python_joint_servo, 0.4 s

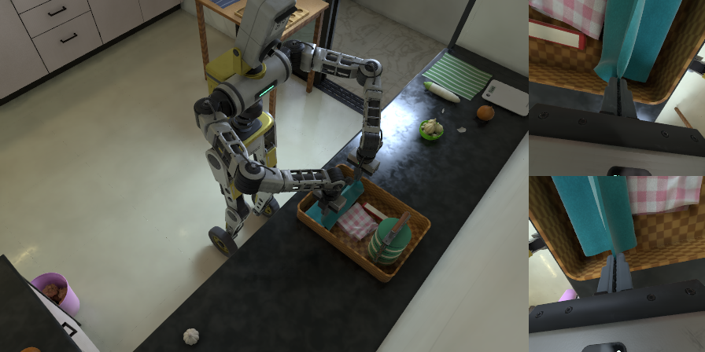R joints 91 22 -106 79 93 -75 -34, 501 -92 105, 0 0 -100, 100 1 0, 2. L joints 90 28 -104 84 92 -75 -33, 497 122 105, 0 -1 -100, -100 -2 0, 2. Torso joints 485. Base. Camera 836 -819 1386, -38 44 -81, 73 68 2
right.servo_j([1.582, 0.379, -1.844, 1.385, 1.631, -1.312, -0.588])
right.gripper.move(0.002)
left.servo_j([1.571, 0.483, -1.821, 1.461, 1.599, -1.315, -0.574])
left.gripper.move(0.002)
torso.move(0.485)
base.move(0.000, 0.000, 0.000)

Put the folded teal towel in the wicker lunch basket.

right.servo_j([1.568, 0.421, -1.897, 1.528, 1.584, -1.247, -0.481])
right.gripper.move(0.000)
left.servo_j([1.557, 0.524, -1.884, 1.598, 1.551, -1.245, -0.469])
left.gripper.move(0.000)
torso.move(0.484)
